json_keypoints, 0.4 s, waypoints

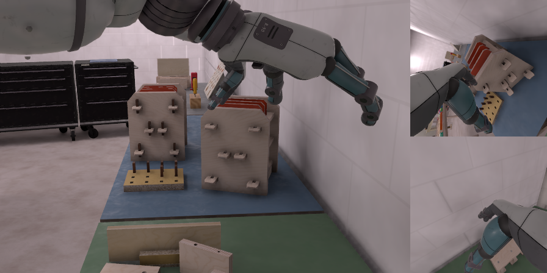R 905 -434 456, 48 51 -72, 73 -69 0, 119, tips 21 -14 152, 34 129 154, 9 130 155. L 832 242 331, -49 12 -87, -35 -93 6, 76, tips 22 9 153, 22 -120 156, 9 -55 93. Base. Camera 705 -1005 565, 7 96 -26, 100 -7 -1
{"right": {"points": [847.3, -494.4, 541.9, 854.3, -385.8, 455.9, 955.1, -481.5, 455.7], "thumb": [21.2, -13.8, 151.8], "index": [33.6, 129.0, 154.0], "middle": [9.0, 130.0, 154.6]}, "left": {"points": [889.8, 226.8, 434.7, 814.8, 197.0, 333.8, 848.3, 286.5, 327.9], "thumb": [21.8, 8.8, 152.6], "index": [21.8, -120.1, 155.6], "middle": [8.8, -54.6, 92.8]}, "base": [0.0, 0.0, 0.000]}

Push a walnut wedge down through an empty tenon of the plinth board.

{"right": {"points": [847.1, -493.9, 542.0, 854.2, -385.4, 456.0, 955.0, -481.1, 455.8], "thumb": [21.2, -13.7, 152.1], "index": [33.6, 129.6, 154.0], "middle": [8.9, 130.2, 154.6]}, "left": {"points": [832.8, 215.7, 391.5, 758.2, 224.1, 291.1, 797.9, 284.8, 292.9], "thumb": [21.9, -10.8, 153.1], "index": [21.5, -108.9, 154.6], "middle": [8.8, -54.6, 92.6]}, "base": [0.1, 0.1, 0.000]}
